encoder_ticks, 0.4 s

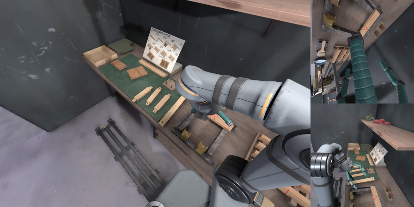R joints -21 -66 -2 113 -69 106 -102, 389 224 1150, 56 -29 -78, 34 93 -10, 128. Torso joints 764. Base. Camera -8 219 1590, 43 43 -80, 71 -71 0
1811,1302,2027,3333,1262,3255,893,128,764,0,0,2048

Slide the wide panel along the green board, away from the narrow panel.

1810,1303,2030,3331,1262,3256,893,128,764,0,42,2048
